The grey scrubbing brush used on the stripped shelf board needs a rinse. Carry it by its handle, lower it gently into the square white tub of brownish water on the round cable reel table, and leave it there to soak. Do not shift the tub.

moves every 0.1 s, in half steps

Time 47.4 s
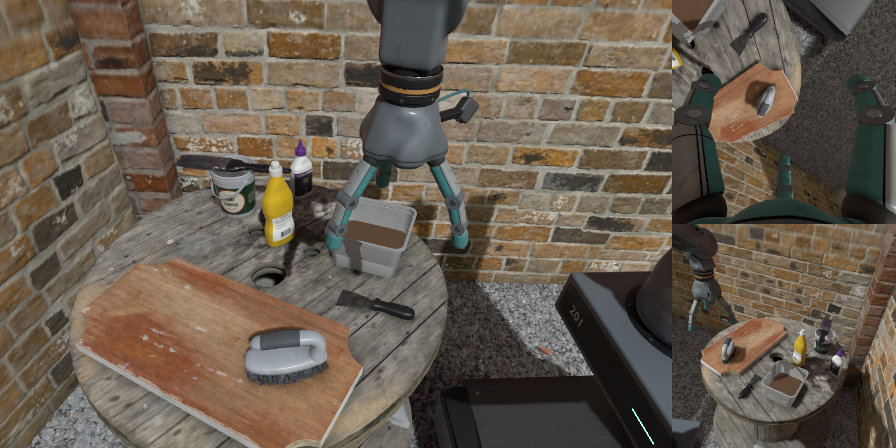C538 R519579354500600500506500400142t500418647i571541647m429541647e591484350

Rt500501500i499500500m501500500
R493510500t500512500i490494500m510494500
R480526498
R459550493t500511500i491495500m509495500
R440572492500498500500t500507499i491495499m509495499
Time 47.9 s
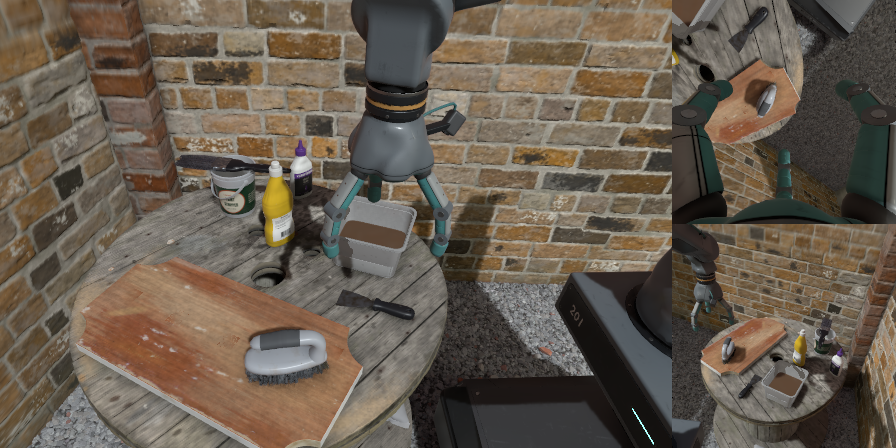C538 R515584354500600500506500400123t500431647i560535647m440535647e587486350

R425588489t500506500i491495500m509495500
R416596488498496499500t500505500i491495500m509495500
R408596485t500506500i490494500m510494500
R403592486499496502500t500507500i490494500m510494500
R403586486499496502500t500508500i496498500m504498500
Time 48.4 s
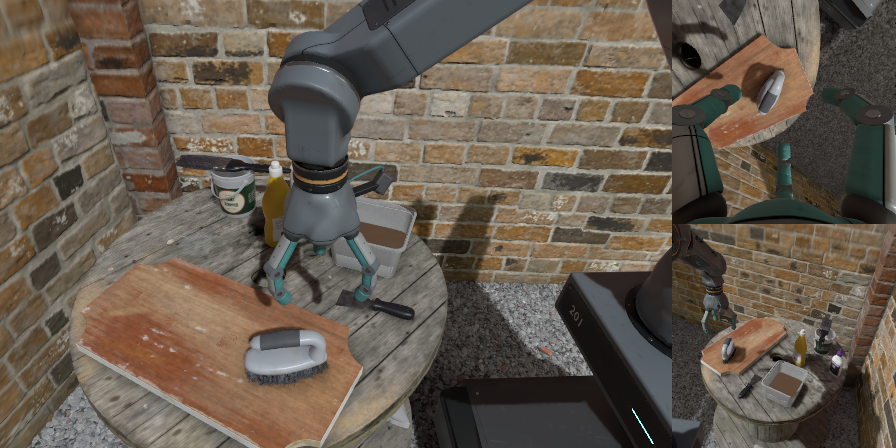C538 R497604351501600500508499400094t500441647i546526647m454526647e565499350

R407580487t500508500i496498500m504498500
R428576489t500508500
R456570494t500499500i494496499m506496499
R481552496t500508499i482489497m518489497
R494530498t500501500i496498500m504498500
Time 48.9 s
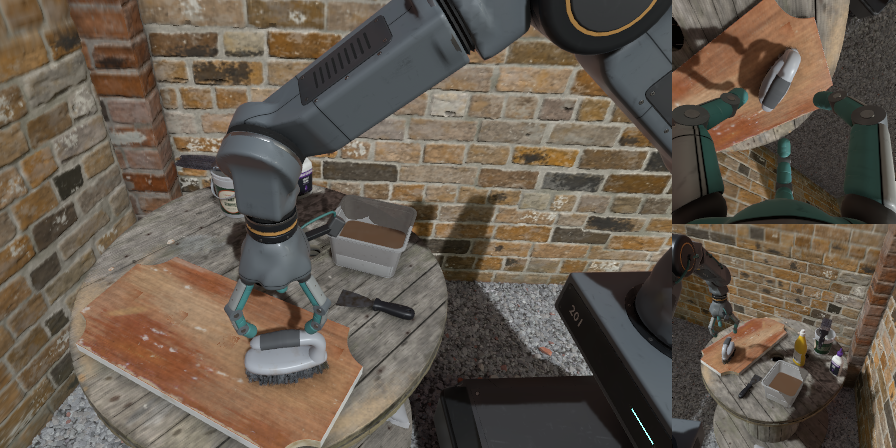C538 R485619349501600499509499400072t500449647i535520646m465520646e551514349

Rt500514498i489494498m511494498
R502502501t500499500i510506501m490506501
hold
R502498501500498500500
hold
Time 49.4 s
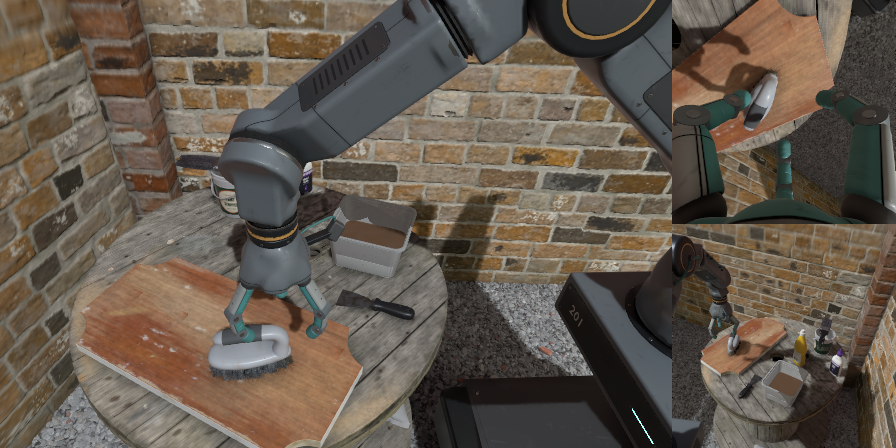C538 R485620349501600499510499400082t500450646i542525646m458525646e550514349

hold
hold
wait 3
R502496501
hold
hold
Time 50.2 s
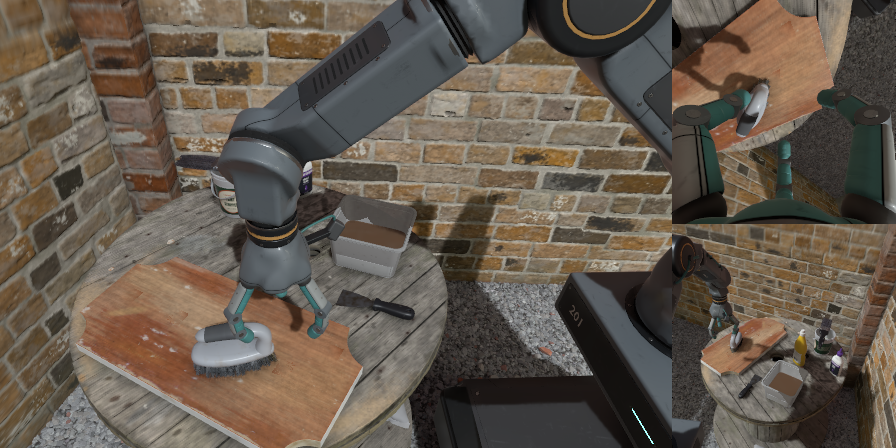C538 R485620349501600499510499401084t500450646i543525646m457525646e550514349

hold
R481498504
R457498506
R424500511500498500500
R406498513500496500500
R408498514
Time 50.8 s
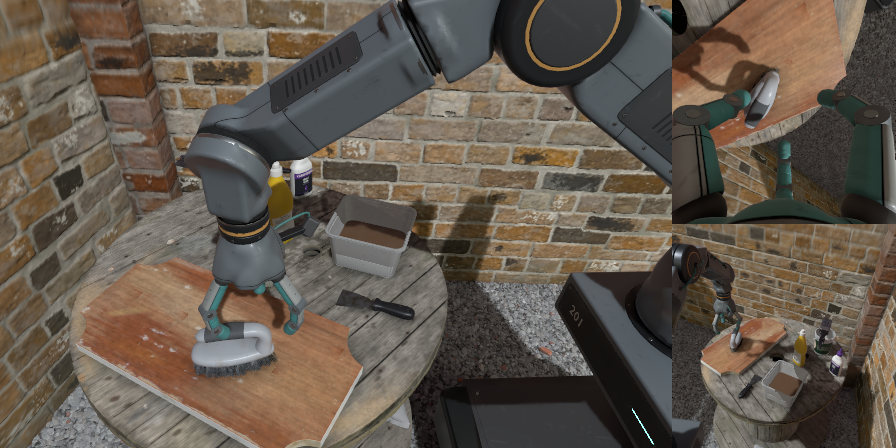C538 R474620350501600499511499401084t500450646i543525646m457525646e544523350

R422498511
R451498507
R475498505
hold
hold
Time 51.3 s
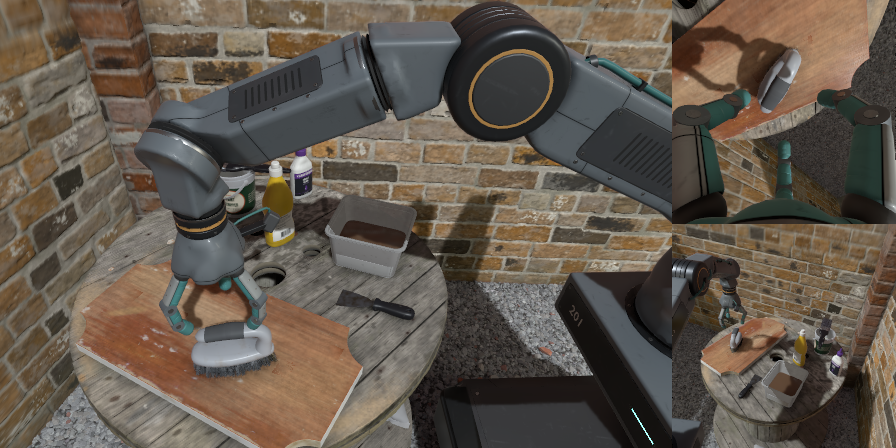C538 R464620352501600499512499401084t500450646i543525646m457525646e538534350

hold
R500516500t500506500i496497500m504497500
R501536498t500510500
R499562497502502501500t500505500i496497500m504497500
R499574497t500505500i496498500m504498500
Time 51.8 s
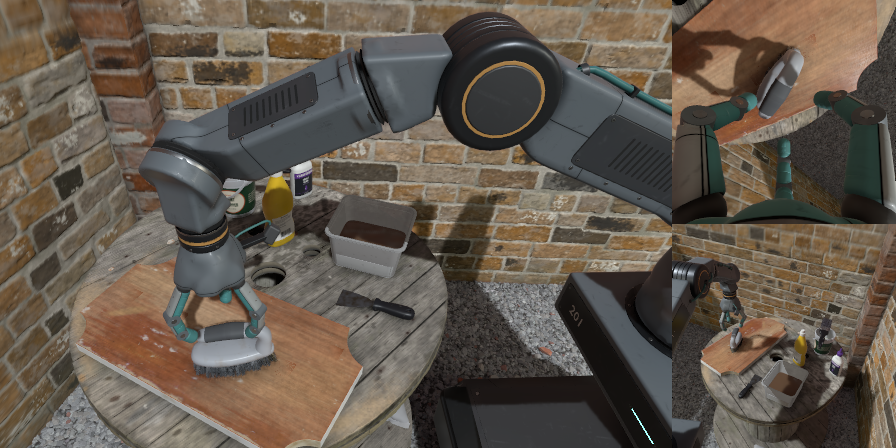C538 R463627352501600500511500401073t500457646i540522646m460522646e537536350

R498572499t500503500i496498500m504498500
R500556500i496498500m504498500
R500534500t500503500i496498500m504498500
R501516498t500508498i489494498m511494498
Rt500503500i496498500m504498500
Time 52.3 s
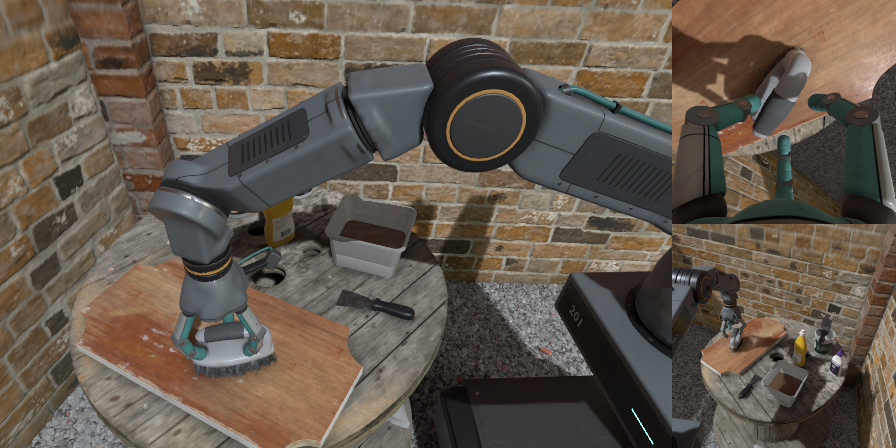C538 R463636351501600500511500401057t500464646i532518646m468518646e535542350

Rt500498500i501501500m499501500
R502498501
hold
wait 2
Rt500504500i496498500m504498500
hold
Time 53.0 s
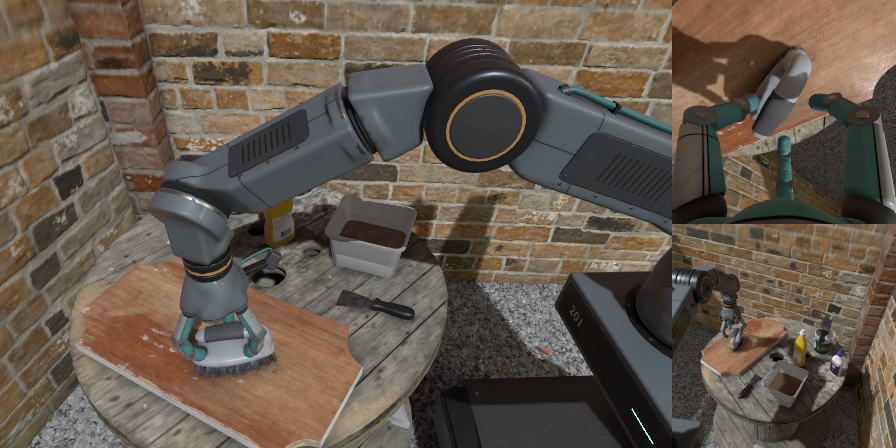C538 R463637351501600500511500401063t500461646i534520646m466520646e535542350

Rt500504500
Rt500504500i496498500m504498500
Rt500504500i497498500m503498500
Rt500504500i497498500m503498500
Rt500499500i497498500m503498500
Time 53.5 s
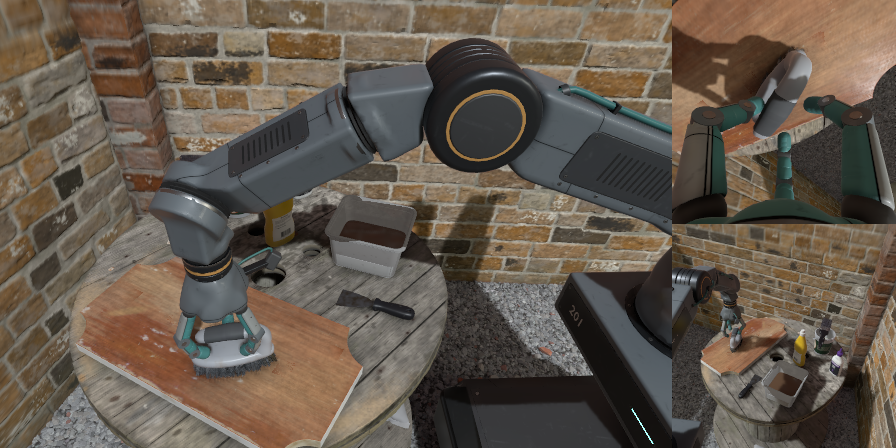C538 R463637351501600500511500401050t500467646i529517646m471517646e535542350

Ri497498500m503498500
Ri497498500m503498500
Ri497498500m503498500
Ri497498500m503498500
Ri497498500m503498500
Rt500501500i499499500m501499500
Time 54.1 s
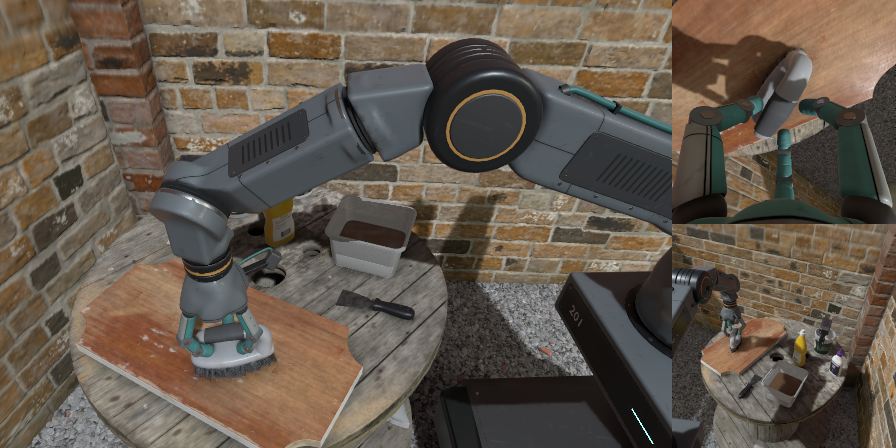C538 R463637351501600500511500401043t500465646i523513646m477513646e535542350

Rt500507498i493496497m507496497
Rt500504500i497498500m503498500
Rt500504501
Rt500497501i499500502m501500502
Ri498499501m502499501
Ri497498501m503498501
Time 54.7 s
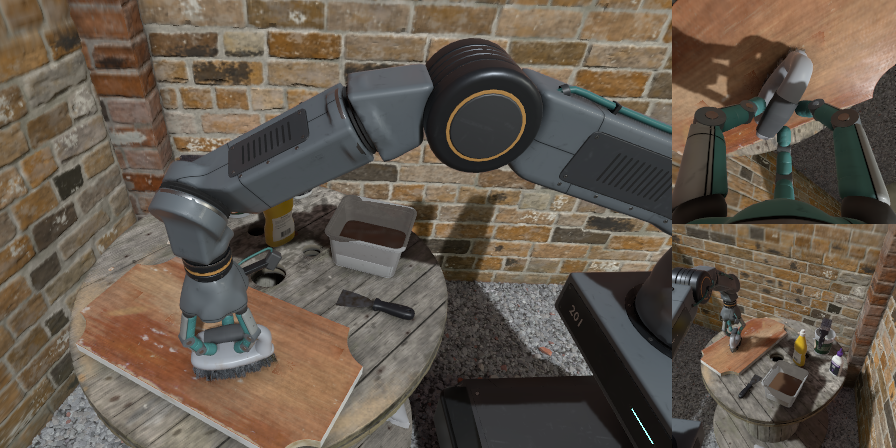C538 R463637351501600500511500401036t500467647i520511646m480511646e535542350

Ri496498500m504498500
Ri496497500m504497500
Ri495497500m505497500
Ri495497500m505497500
Ri495497500m505497500
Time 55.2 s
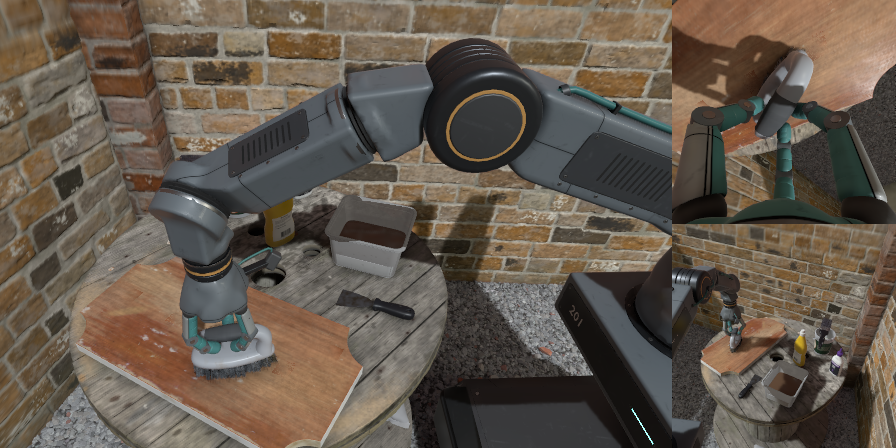C538 R463637351501600500511500401028t500466646i514508647m486508647e535542350

Ri495497499m505497499
Ri495497499m505497499
Ri495497499m505497499
Rm504497500
Ri496497500m504498500
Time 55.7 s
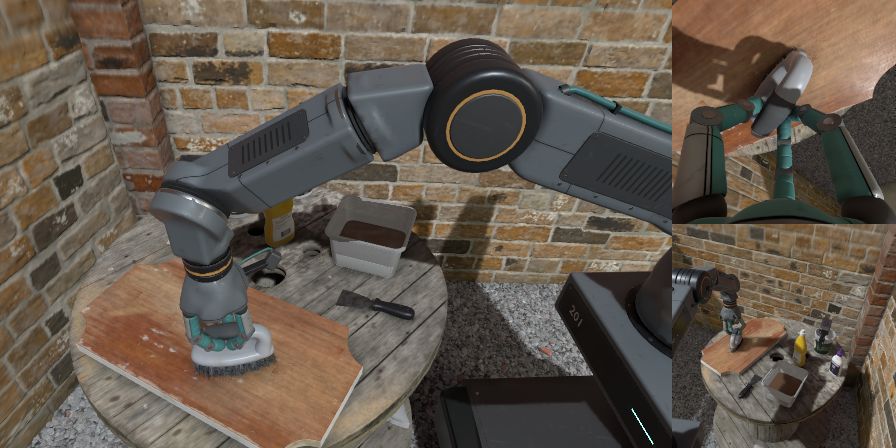C538 R463637351501600500511500401020t500465646i508505647m492505647e535542350

Ri496497500m499500500
Rt500503499i497498498m504498498
Rt500510497i489494492m512493492
Rt500516495i482490486m520489487
Rt500518494i480488484m521488484
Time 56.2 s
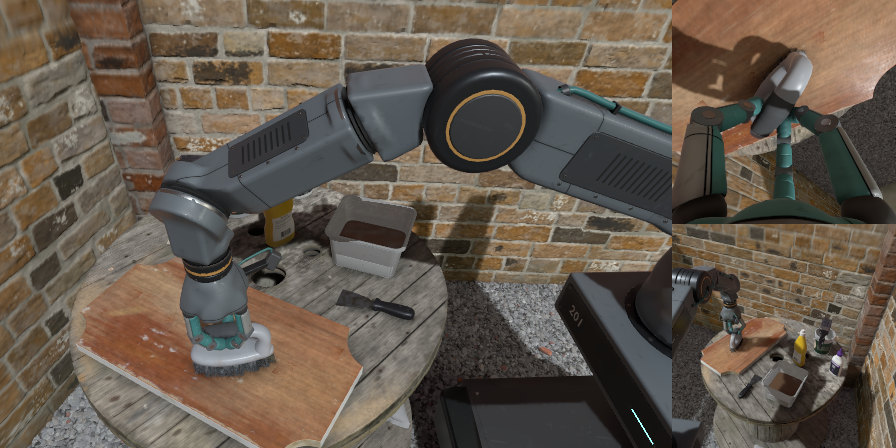C538 R463637351501600500511500401015t500467646i506503646m494503646e535542350

R503488502
R505472503t500517494
R513448514499502502500i480489486
R521422526499508502500
R532408544500516500500
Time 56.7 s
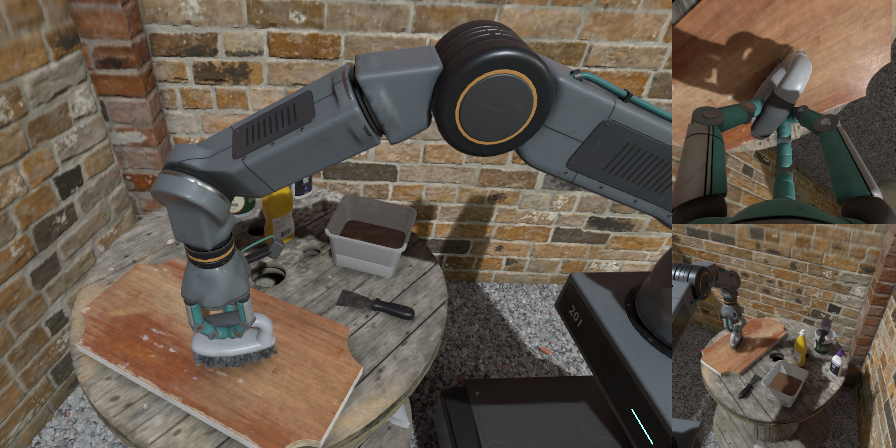C538 R465630353500600500509500400013t500468646i506503646m495503645e537536351

R546408564500528500500
R558420577501538498500
R566436587500544500500
R570454592501546498500
R572466596500548500500
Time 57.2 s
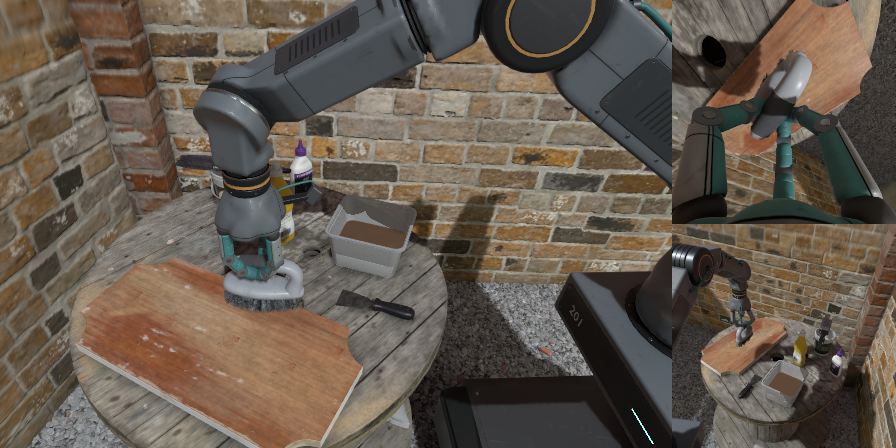C538 R476615369500600500483500401013t500468646i506503646m495503645e547520359

R574478597501548498500
R575484599500548500500
R575490599499548497500
R576494601501548498500
R576498601501548498500
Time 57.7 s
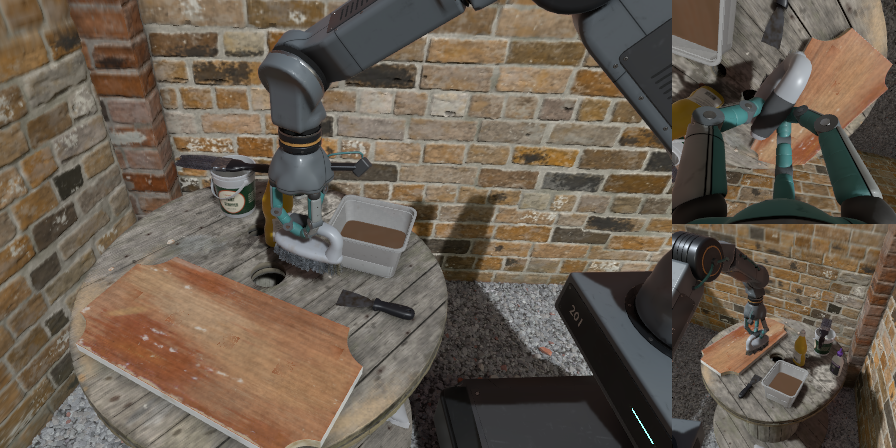C538 R492612390500600499450500413013t500468646i506503646m495503645e557510370

R574498600500548500500
R575500599500548500500
R575502599500548500500
R574504600501544498500
R576506601501540498500
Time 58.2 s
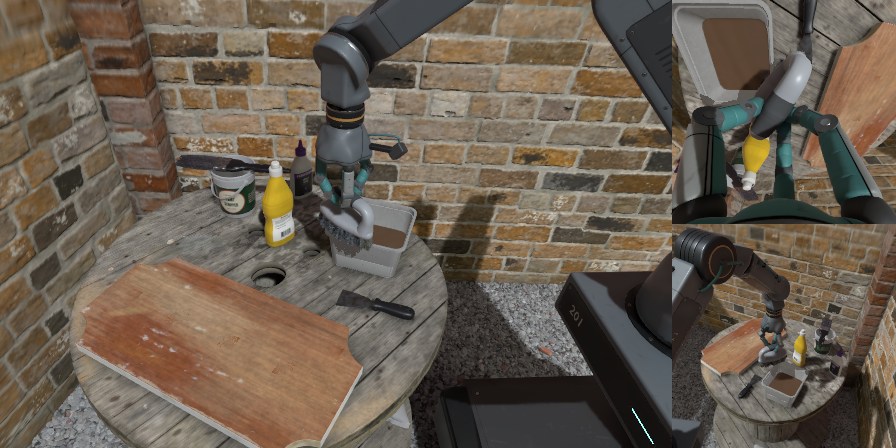C538 R507613411500600499423499436013t500468646i506503646m495503645e565507381

R570508592501530498500
R558510577501520498500
R541508553
R523504530
R511500512
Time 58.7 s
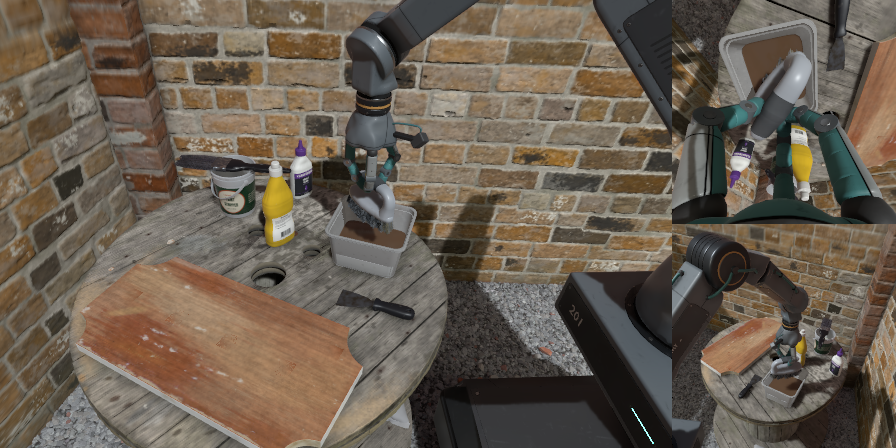C538 R518615426501600499415500447013t500468646i506503646m495503645e570507389

hold
hold
hold
R500518500500498500500
R501540498499496497500
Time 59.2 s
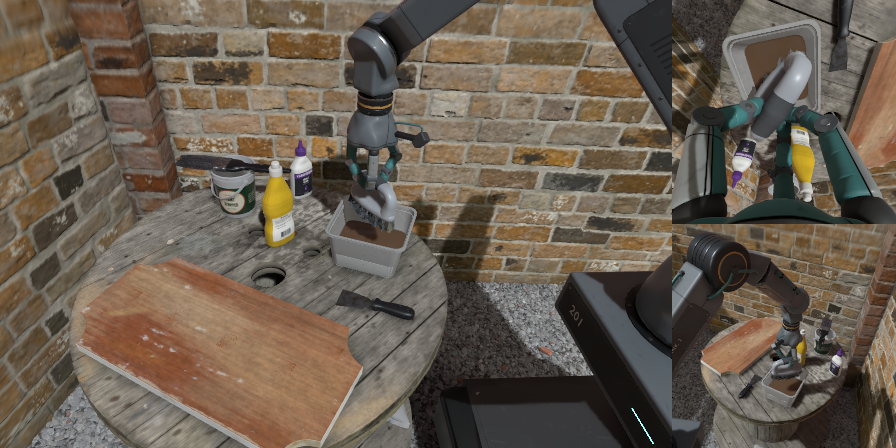C538 R519615426501600499415500447013t500468646i506503646m495503645e570507389

R501564498498496496500
R501574498498494496500
R501572498499496497500
R501564498
R501552498
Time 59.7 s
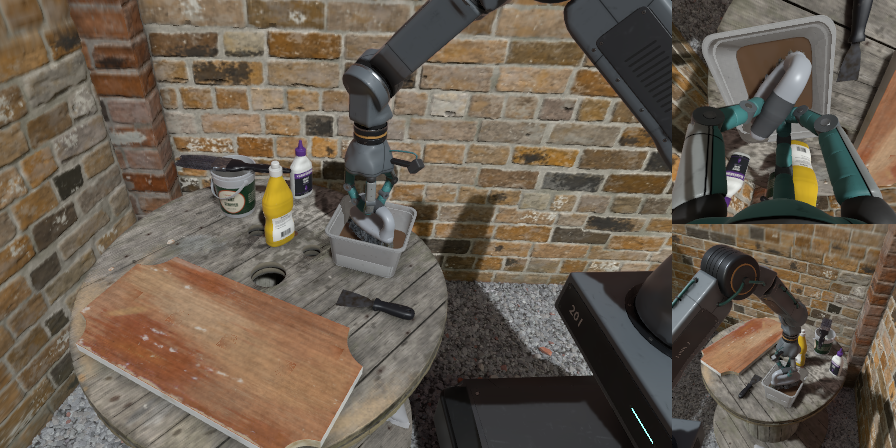C538 R519630426503600498417502445013t500468646i506503646m495503645e565515393

R500540500
R500534500
R500530500
R501530498
R501528498
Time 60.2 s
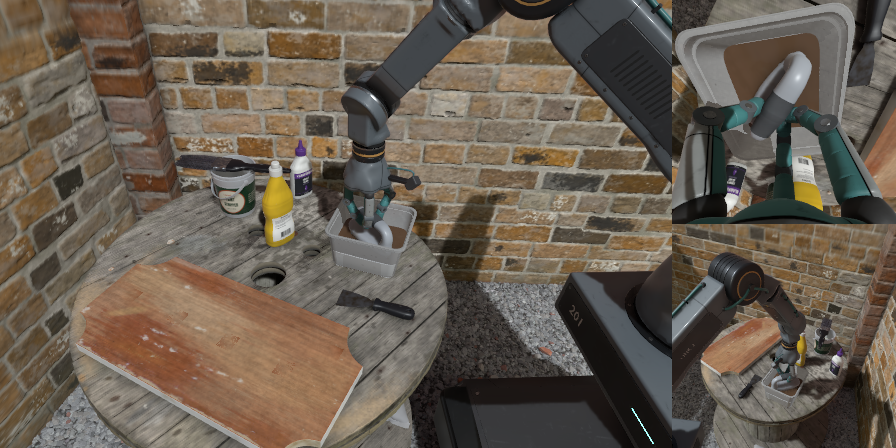C538 R519638426503600499417502445013t500468646i506503646m495503645e562519395

R503520499
hold
hold
R500500500
hold
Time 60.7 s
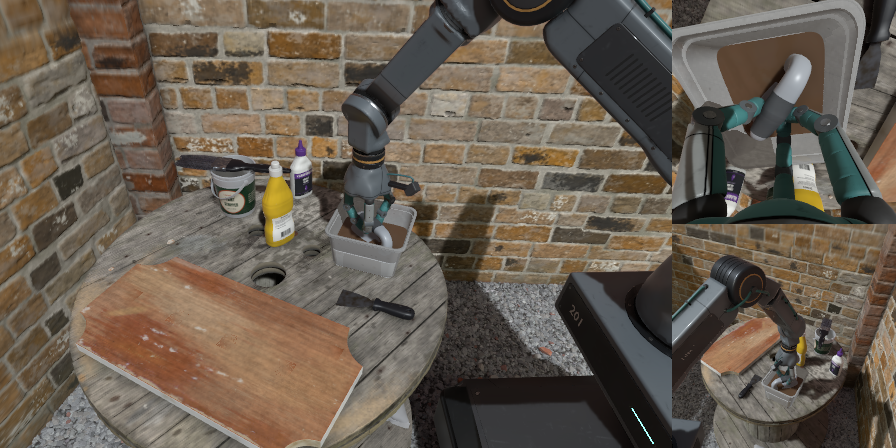C538 R519641426503600499417502445013t500468646i506503646m495503645e561521396

hold
Rt500515495i484492488m515491488
Rt500506498i501501497m498501497
Rt500497500i521513501m479513501
Rt500493501i527515502m476514502
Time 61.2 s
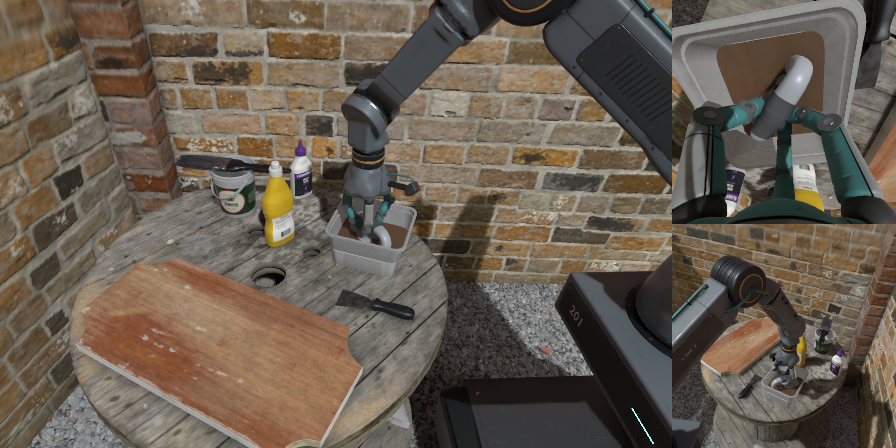C538 R519641426503600499417502445018t500469645i508506644m492505644e561521396

Rt500491501i528515502m473515502
Rt500494501i516509501m484509501
Rt500498500i506504500
hold
R503488499
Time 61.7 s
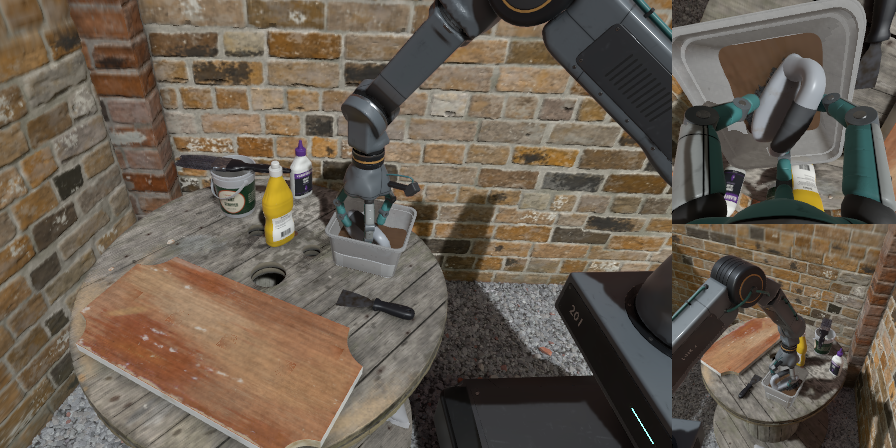C538 R519641426503600499417502445062t500461646i534520647m467519646e561521396

R502474501
R503450502
R503424502
R503402502
R502386501
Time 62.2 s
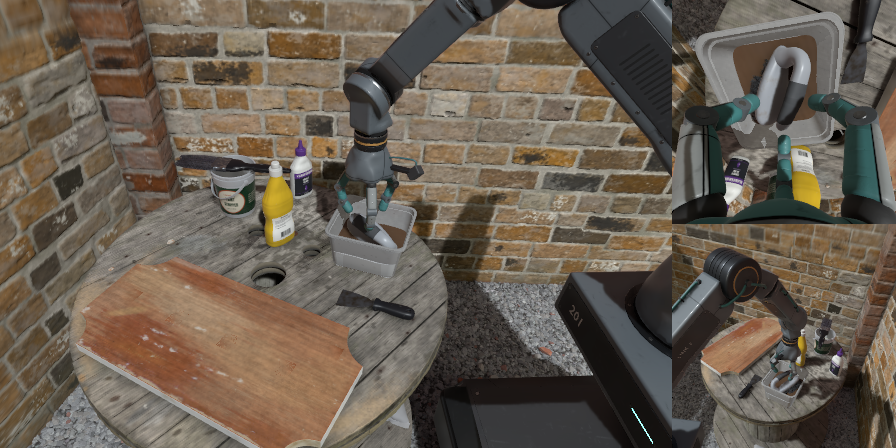C538 R519630427503600499417502445062t500461646i534520647m466520646e565514393

R502380501
R501382498
R501396498
R501420498
R500446500498500499500
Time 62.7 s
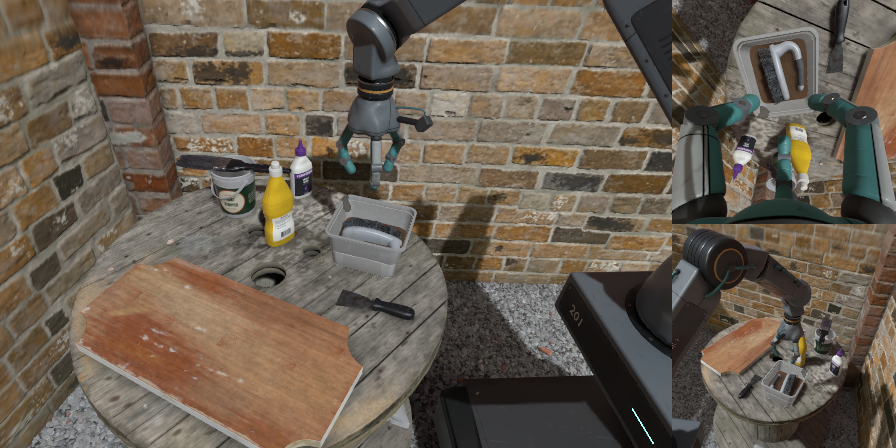C538 R519607427503600499417502445062t500461646i534520647m466520646e573504388

R500472500
R500488500
hold
hold
hold
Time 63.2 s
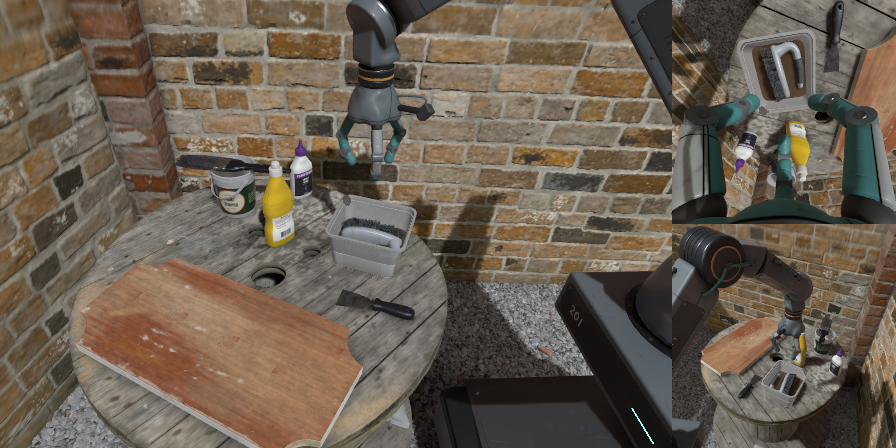C538 R519604427503600498417502445062t500461646i534520647m466520646e573503387

hold
hold
R501500498
hold
hold
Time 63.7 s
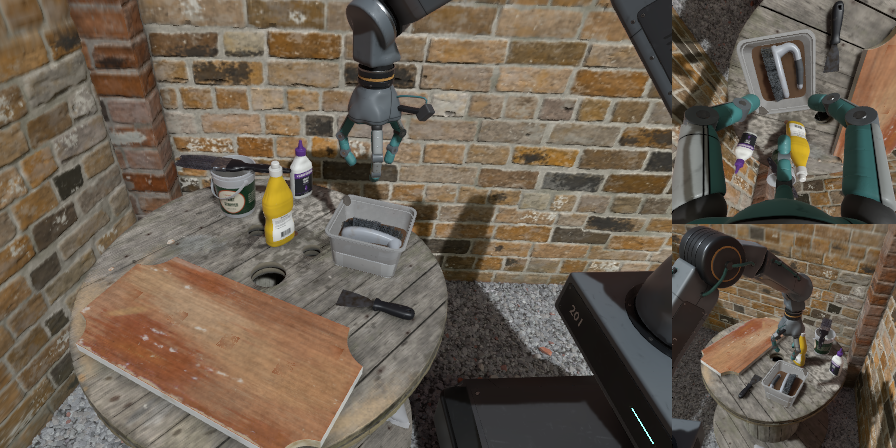C538 R520604427503600498417502445062t500461646i534520647m466520646e573503387

hold
hold
hold
hold
hold
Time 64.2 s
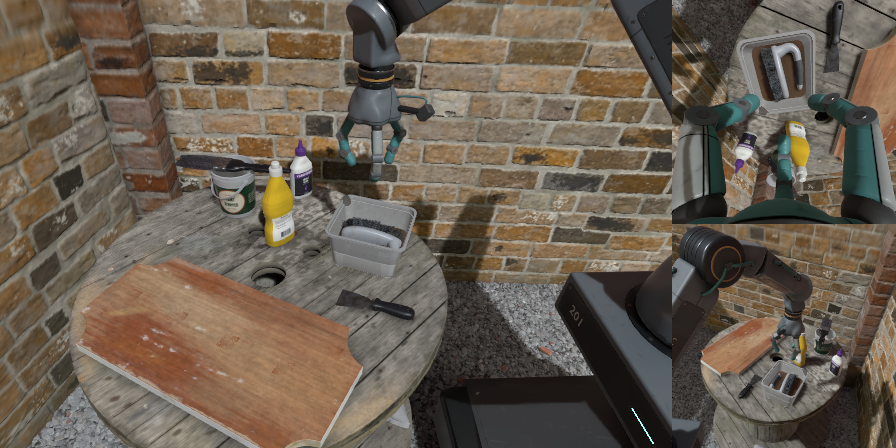C538 R520604427503600498417502445062t500461646i534520647m466520646e573503387

hold
hold
hold
hold
hold
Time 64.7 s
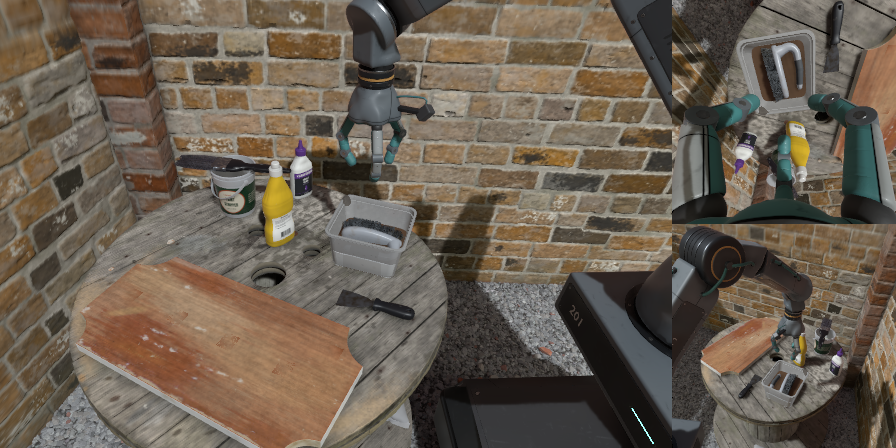C538 R520604427503600498417502445062t500461646i534520647m466520646e573503387

hold
hold
hold
hold
hold
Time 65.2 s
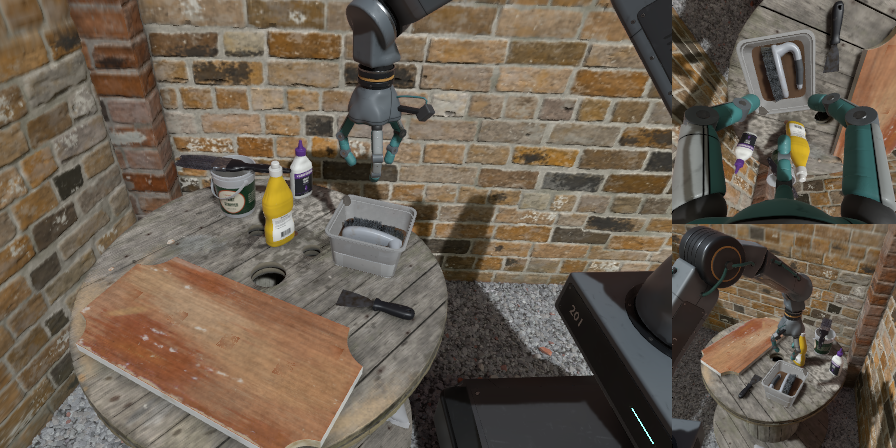C538 R520604427503600498417502445062t500461646i534520647m466520646e573503387

hold
hold
hold
hold
hold
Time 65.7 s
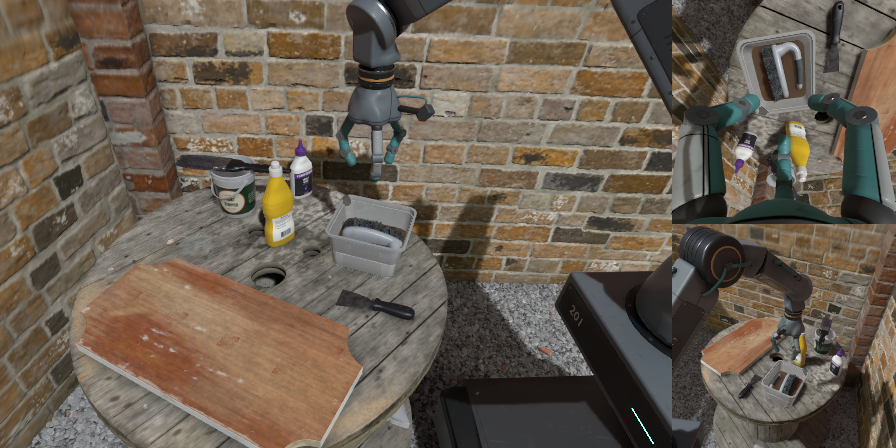C538 R520604427503600498417502445062t500461646i534520647m466520646e573503387

done
